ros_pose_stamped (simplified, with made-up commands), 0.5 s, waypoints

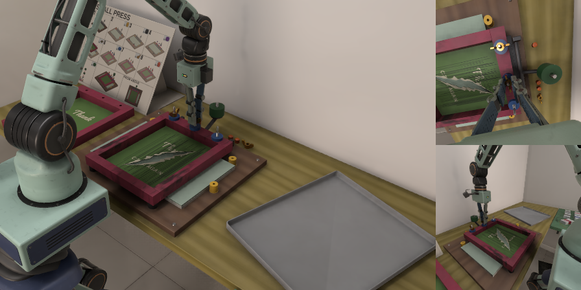R 524 4 910, 0 0 -100, 100 4 0, 17. Base. Camera -386 -770 1621, 66 50 -56, 62 -79 3
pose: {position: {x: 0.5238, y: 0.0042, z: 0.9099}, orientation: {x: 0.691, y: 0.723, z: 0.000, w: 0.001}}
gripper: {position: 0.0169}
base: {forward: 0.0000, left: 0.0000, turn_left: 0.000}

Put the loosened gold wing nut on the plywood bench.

pose: {position: {x: 0.5285, y: 0.0094, z: 0.9386}, orientation: {x: 0.692, y: 0.722, z: 0.000, w: 0.001}}
gripper: {position: 0.0090}
base: {forward: -0.0002, left: 0.0002, turn_left: 0.000}
